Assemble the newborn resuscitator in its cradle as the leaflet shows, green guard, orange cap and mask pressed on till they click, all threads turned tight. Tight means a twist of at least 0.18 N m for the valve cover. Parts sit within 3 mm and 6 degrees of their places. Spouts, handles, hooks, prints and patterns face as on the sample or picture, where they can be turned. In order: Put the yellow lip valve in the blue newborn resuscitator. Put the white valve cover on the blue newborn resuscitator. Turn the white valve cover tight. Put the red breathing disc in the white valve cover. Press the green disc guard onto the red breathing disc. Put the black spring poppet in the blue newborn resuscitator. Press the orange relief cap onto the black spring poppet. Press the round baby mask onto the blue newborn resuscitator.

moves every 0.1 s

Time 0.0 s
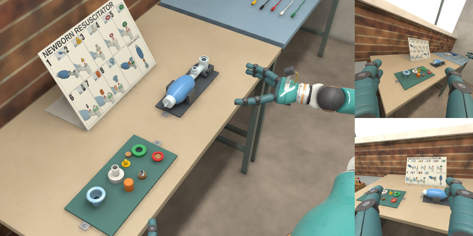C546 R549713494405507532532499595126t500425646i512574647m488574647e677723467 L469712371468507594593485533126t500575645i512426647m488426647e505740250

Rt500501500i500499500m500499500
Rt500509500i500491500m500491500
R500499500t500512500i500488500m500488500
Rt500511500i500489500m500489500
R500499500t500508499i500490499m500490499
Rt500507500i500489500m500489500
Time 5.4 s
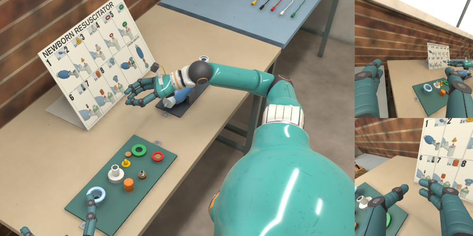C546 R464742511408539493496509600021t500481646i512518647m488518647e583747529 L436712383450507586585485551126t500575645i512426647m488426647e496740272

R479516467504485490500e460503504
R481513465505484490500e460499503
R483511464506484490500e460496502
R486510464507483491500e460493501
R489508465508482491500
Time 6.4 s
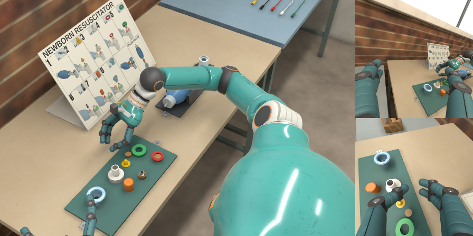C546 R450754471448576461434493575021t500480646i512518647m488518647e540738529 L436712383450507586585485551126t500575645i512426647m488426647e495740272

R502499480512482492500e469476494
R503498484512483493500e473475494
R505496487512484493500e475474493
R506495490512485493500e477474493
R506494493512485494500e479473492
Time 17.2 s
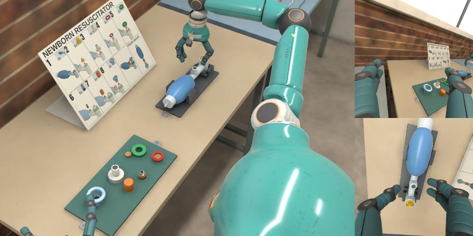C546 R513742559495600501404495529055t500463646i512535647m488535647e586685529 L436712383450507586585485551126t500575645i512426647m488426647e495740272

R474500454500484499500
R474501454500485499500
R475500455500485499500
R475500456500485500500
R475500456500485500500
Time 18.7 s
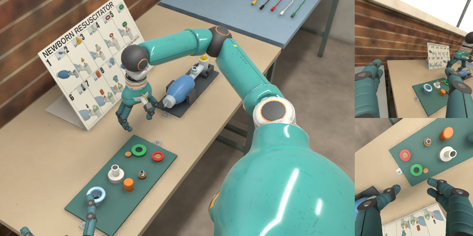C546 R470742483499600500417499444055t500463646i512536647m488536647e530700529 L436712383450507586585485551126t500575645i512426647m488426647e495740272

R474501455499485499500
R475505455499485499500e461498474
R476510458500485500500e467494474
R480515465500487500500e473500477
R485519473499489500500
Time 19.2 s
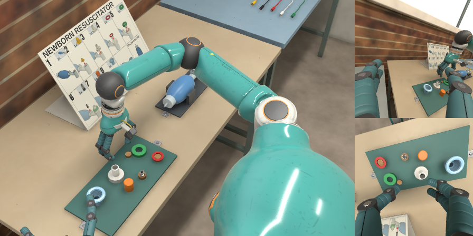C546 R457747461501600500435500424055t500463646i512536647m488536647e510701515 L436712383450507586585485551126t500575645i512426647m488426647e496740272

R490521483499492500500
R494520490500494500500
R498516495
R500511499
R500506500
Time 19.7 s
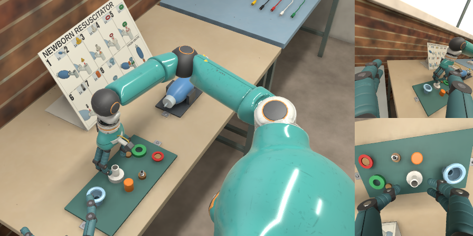C546 R455756457501600500441501419055t500463646i512536647m488536647e505706511 L436712383450507586585485551126t500575645i512426647m488426647e496740272

hold
hold
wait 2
R500509500
R500518500499500500500
R500522500
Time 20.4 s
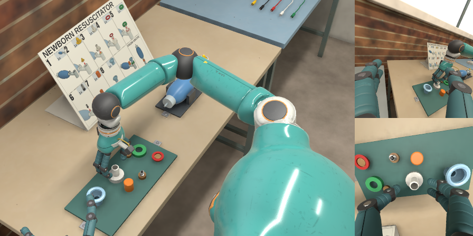C546 R455760457501600499441500419055t500463646i512536647m488536647e506708512 L436712383450507586585485551126t500575645i512426647m488426647e496740272

R499521500
R500519500
R500516500
R500511500
R500506500
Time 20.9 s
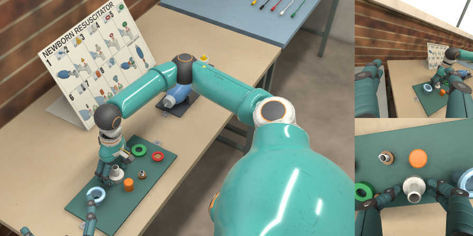C546 R455769457501600499441500419055t500463646i512536647m488536647e506713512 L436712383450507586585485551126t500575645i512426647m488426647e496740272

R500503500
hold
hold
Rt500504500i500495500m500495500
Rt500505500
Rt500505500i500494500m500495500
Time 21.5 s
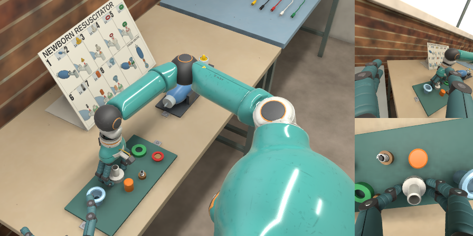C546 R455770457501600499441500419049t500467646i512532647m488532647e506714512 L436712383450507586585485551126t500575645i512426647m488426647e496740272

Rt500505500i500494500m500495500
Rt500505500i500494500m500494500
Rt500505500i500494500m500494500
Rt500504499i500496499m500497499
Rt500512496i500490497m500491497
Rt500520493i500485495m500485495
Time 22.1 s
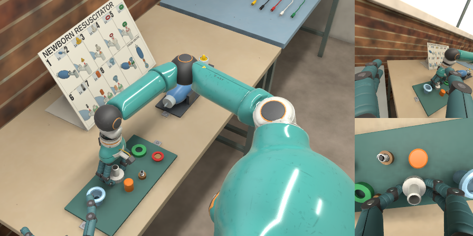C546 R455770457501600499441500419042t500470646i512528647m488529647e506714512 L436712383450507586585485551126t500575645i512426647m488426647e496740272

Rt500523492i500483495m500483495
R500498500i500483495
R500490500
R500479500
R502466503500498500500
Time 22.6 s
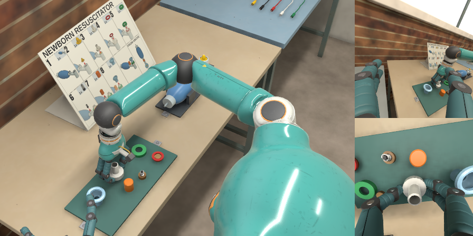C546 R455767457501600499441500419039t500471645i512528647m488528646e506712512 L436712383450507586585485551126t500575645i512426647m488426647e496740272

R505457507500495500500e505474504
R510456518500492500500e514474512
R516463529500490500500
R521474538500489500500
R524484543501488500500
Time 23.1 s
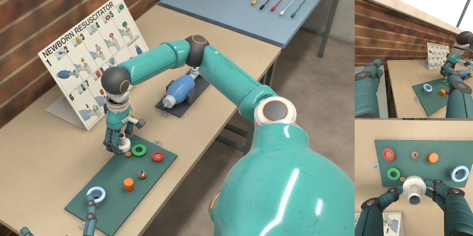C546 R462745469500600498454499411039t500471645i512528647m488528646e516701520 L436712383450507586585485551126t500575645i512426647m488426647e496740272

R526494546501488500500
R526498547500488500500
R525500546500488499500
R525500547501488499500
R526500547501489499500e545491513
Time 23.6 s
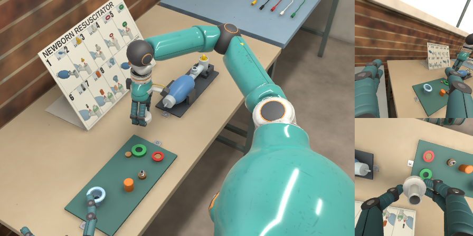C546 R476743495500600499476499403039t500471645i512528647m488528646e540699532 L436712383450507586585485551126t500575645i512426647m488426647e496740272

R526500546501489500500
R526500546501488500500
R526500547500488499500
R525500546500488499500
R525500546500488500500
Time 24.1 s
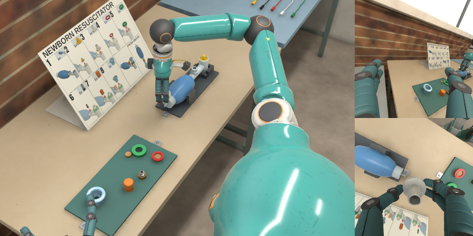C546 R490743521500600499497499400039t500471645i512528647m488528646e563694535 L436712383450507586585485551126t500575645i512426647m488426647e495740272

R526500547501488500500
R526500547501488500500
R525500546500488499500
R525500546500488499500
R526500546501488500500
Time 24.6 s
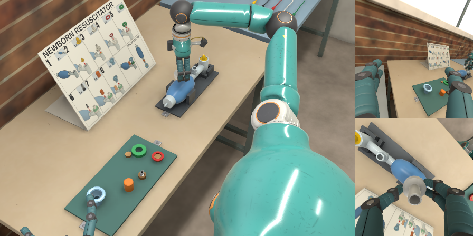C546 R504743544500600499517499402039t500471645i512528647m488528646e578689532 L436712383450507586585485551126t500575645i512426647m488426647e495740272

R525500545501488500500
R525500546500488500500
R523500544500489500500
R522501541501490500500
R519501535501491500500
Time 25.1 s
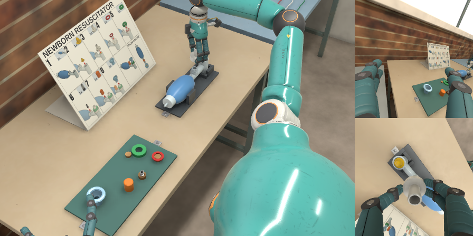C546 R519744571500600500539500408039t500471645i512528647m488528646e582687531 L436712383450507586585485551126t500575645i512426647m488426647e495740272

R516501528500493500500
R512501522500495499500
R508502515
R504502509
R502502504
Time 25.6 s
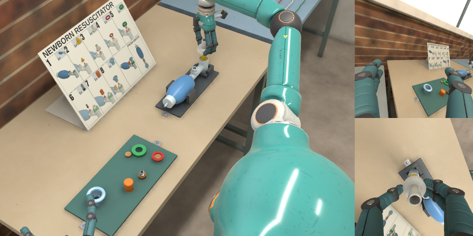C546 R525744582500600500546500411039t500471645i512528647m488528646e580688532 L436712383450507586585485551126t500575645i512426647m488426647e495740272

hold
hold
hold
hold
R500503500
R500506500
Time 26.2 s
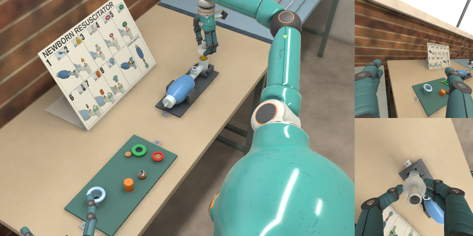C546 R525745582500600500546500411039t500471645i512528647m488528646e580688532 L436712383450507586585485551126t500575645i512426647m488426647e495740272

R500509500
R500511500
R500513500500500499500
R500514500
R500514500
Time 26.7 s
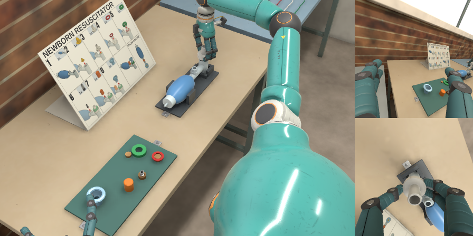C546 R525752583501600500546500411039t500471645i512528647m488528646e580689532 L436712383450507586585485551126t500575645i512426647m488426647e495740272

R500512500
R500510500
R500508500500502500500
R500504500500513500500
R500502500500526500500
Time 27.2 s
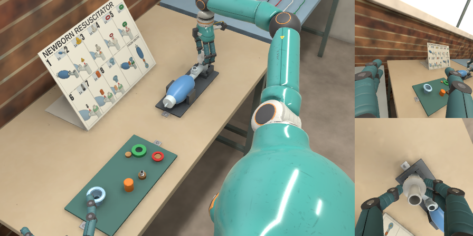C546 R525756583501600500534500406039t500471645i512527646m488528646e580690532 L436712383450507586585485551126t500575645i512426647m488426647e495740272

R500502500500538501500
R500502500500547501500
R500502500500551500500
R500502500500552500500
R500502500500552500500
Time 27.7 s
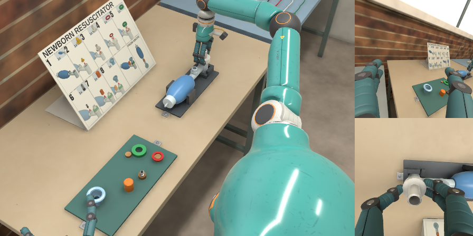C546 R526756583500600499448500415039t500471645i512527646m488527646e580690532 L436712383450507586585485551126t500575645i512426647m488426647e495740272

R500502500500551501500
R500502500500552501500
R500502500500552500500
R500502500500552500500
R500502500500552500500
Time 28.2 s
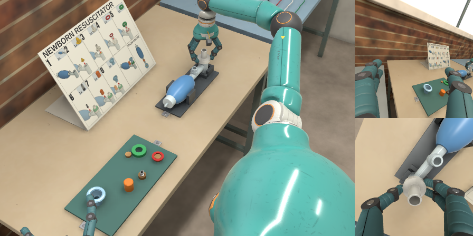C546 R526756582499600500400499495039t500471645i512527646m488528646e581689532 L436712383450507586585485551126t500575645i512426647m488426647e495740272

R500502500500552500500
R500502500500552500500
R500502500500552501500
R500502500500551501500
R500502500500551500500
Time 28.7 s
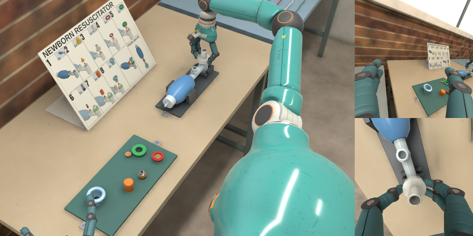C546 R526756582498600501432498573039t500471645i512527646m488528646e581688531 L436712383450507586585485551126t500575645i512426647m488426647e495740272

R500502500500552500500
R500503500500552500500
R500502500500552500500
R499502500500551500500
R499503500500552500500
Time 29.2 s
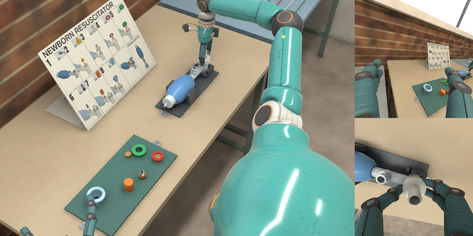C546 R525756582499600502532499595039t500472645i512527646m488528646e581688531 L436712383450507586585485551126t500575645i512426647m488426647e495740272

R500502500500552500500
R500502500500551500500
R499503500500552500500
R500503500500552500500
R500502500500552500500
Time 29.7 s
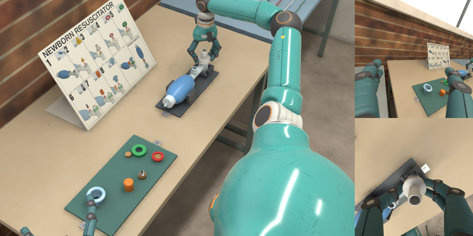C546 R525756582500600502593499536039t500472645i512527646m488528646e581689532 L436712383450507586585485551126t500575645i512426647m488426647e495740272

R500502500500550500500
R499503500500543500500
R500503500500534500500
R500502500500519500500
hold
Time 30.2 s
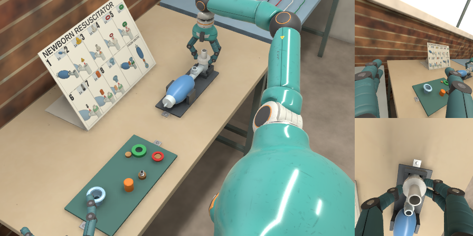C546 R525756582501600501595499468039t500472645i512527646m488528646e580689532 L436712383450507586585485551126t500575645i512426647m488426647e495740272

R500502500500501500500
hold
Rt500516495i500487496m500487497
Rt500506499i500495499m500496499
Rt500499500i500501500m500501500
Rt500498500i500502500m500502500
R500502500500498500500t500497500i500503500m500503500
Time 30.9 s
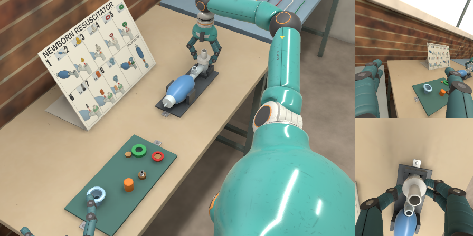C546 R525757582501600501595499468044t500469645i512530646m488530646e580689532 L436712383450507586585485551126t500575645i512426647m488426647e495740272

R499502500500487500500t500496500i500504500m500504500
R499500500500474500500t500493500i500507500m500507500
R500499499499461499500t500495500m500505500
R500499499499452499500i500504500
R500500500499449500500
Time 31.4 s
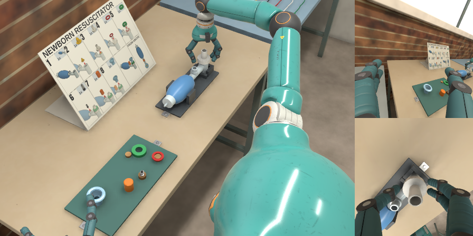C546 R525757582501600501594499533056t500463645i512536646m488536646e580689532 L436712383450507586585485551126t500575645i512426647m488426647e495740272

R501500500499448500500
R501500500500449499500
R500500499500448499500
R500500499499448500500
R501500500499448500500
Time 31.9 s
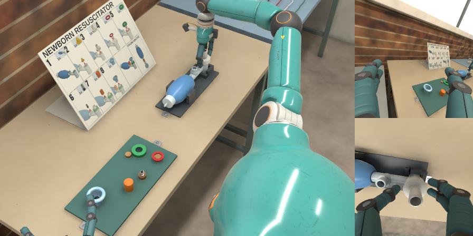C546 R525757582500600501525499597056t500463645i512536646m488536646e581688532 L436712383450507586585485551126t500575645i512426647m488426647e495740272

R501501500499448499500
R501501500499448499500
R500500500499448499500
R500500501499448500500
R500500500499448500500
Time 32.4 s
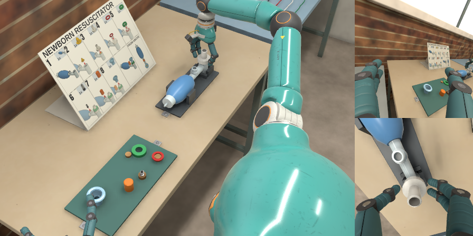C546 R526757582500600501433500574056t500463645i512536646m488536646e580689532 L436712383450507586585485551126t500575645i512426647m488426647e495740272

R501500500500448499500
R501500501500448499500
R500500501499448500500
R500500500499449500500
R500500500500448500500
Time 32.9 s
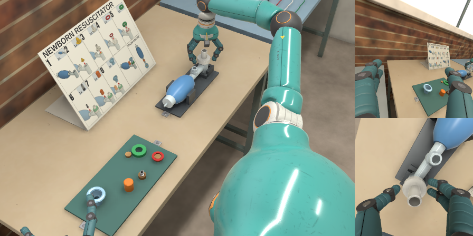C546 R526757582500600501400500495056t500463645i512536646m488536646e581688532 L436712383450507586585485551126t500575645i512426647m488426647e495740272

R500500501500448499500
R500500501500448499500
R499500500499448500500
R499500500499448500500
R499500500500448500500
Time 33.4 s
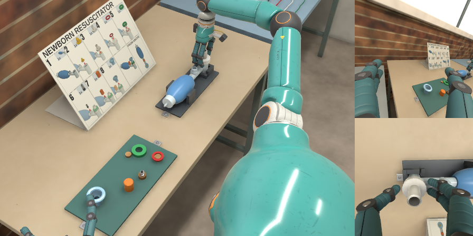C546 R526757583500600500449500414056t500463645i512536646m488536646e580689532 L436712383450507586585485551126t500575645i512426647m488426647e495740272

R500500500500448499500
R500500500500448499500
R499500500500449500500
R499500500500457500500
R500500500500467500500
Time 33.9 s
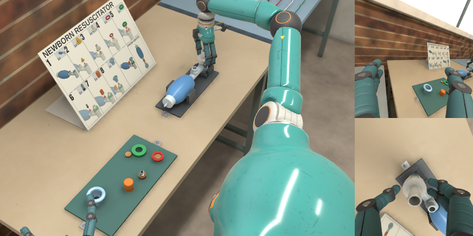C546 R525757583500600501545501411056t500463645i512536646m488536646e580689532 L436712383450507586585485551126t500575645i512426647m488426647e495740272

R500500500500482500500
R500500500500494500500
hold
hold
Rt500504500i500496500m500496500
Ri500495500m500495500
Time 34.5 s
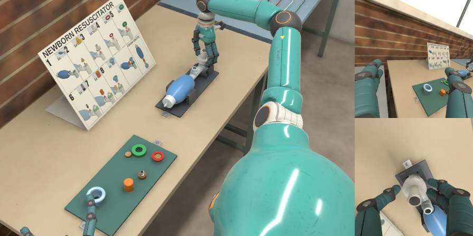C546 R525757583500600501554501416053t500464645i512535646m488534646e580689532 L436712383450507586585485551126t500575645i512426647m488426647e495740272

Rt500504500
Rt500504500i500495500m500495500
Rt500504500i500495500m500495500
Rt500504500i500495500
Rt500504500i500495500m500495500
Ri500497500m500498500
Rt500512497i500491498m500492498
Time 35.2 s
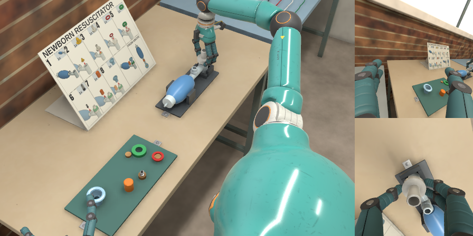C546 R525757583500600501554501416042t500469645i512529647m488528647e580689532 L436712383450507586585485551126t500575645i512426647m488426647e495740272

Rt500520494i500485496m500486496
R500500500500502500500t500521493i500484495m500484495
R500500500500513500500t500522493i500482495m500482495
R500500500500527500500t500521493
R501500501500539500500
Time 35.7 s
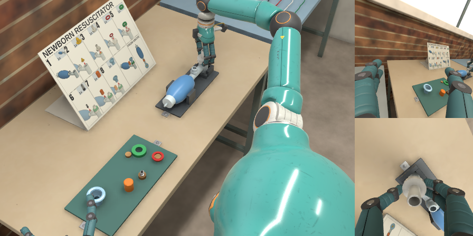C546 R525757583500600501528501404039t500471645i512528646m488527646e580689532 L436712383450507586585485551126t500575645i512426647m488426647e495740272

R501500500500548500500
R501500500500551500500
R500500500500552501500
R500500500500552501500
R500500500500552500500
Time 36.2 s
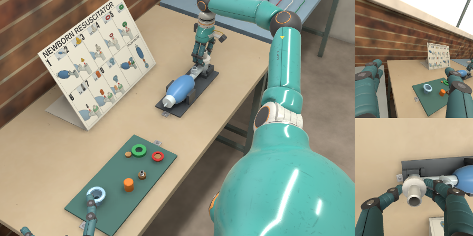C546 R526757583500600500445500417039t500471645i512528646m488527646e580688532 L436712383450507586585485551126t500575645i512426647m488426647e495740272

R500500500500552500500
R501500499501552500500
R501500499501553500500
R500500499500552501500
R499500500500552501500
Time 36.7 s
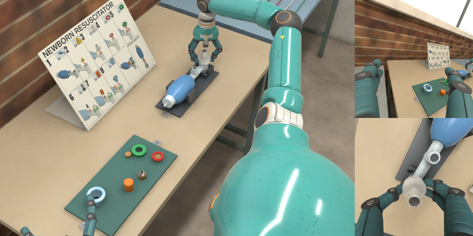C546 R526757582500600501400500501039t500471645i512528646m488527646e580688531 L436712383450507586585485551126t500575645i512426647m488426647e495740272

R499500500500552500500
R500501499500552500500
R500501499500552501500
R500500499500552501500
R499500499500552500500
